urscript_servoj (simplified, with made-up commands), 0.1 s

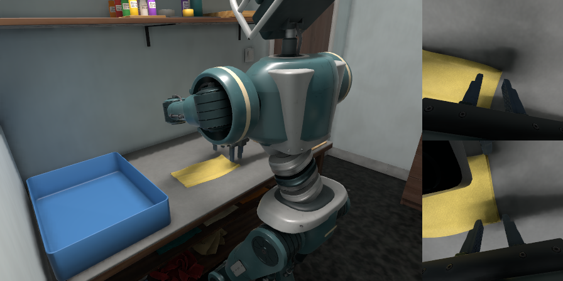R joints 55 38 -83 119 55 -91 79, 349 -114 44, 8 -2 -100, 1 -100 2, 37. L joints 75 -8 -94 62 -103 80 72, 459 -107 64, 1 -1 -100, 1 -100 1, 36. Torso joints 410. Base. Camera -396 584 570, 73 -55 -40, -61 -79 -4
right: servoj([0.9677, 0.6562, -1.4509, 2.0801, 0.9546, -1.5797, 1.3862])
right: rq_move(170)
left: servoj([1.3034, -0.1317, -1.6456, 1.0814, -1.7912, 1.4033, 1.2522])
left: rq_move(171)
set_torso([0.410])
set_base([0.000, 0.000, 0.0000])

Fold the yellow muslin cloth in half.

right: servoj([0.9612, 0.6585, -1.4504, 2.0735, 0.9554, -1.5679, 1.3793])
left: servoj([1.2951, -0.1413, -1.6507, 1.0635, -1.7934, 1.3987, 1.2465])
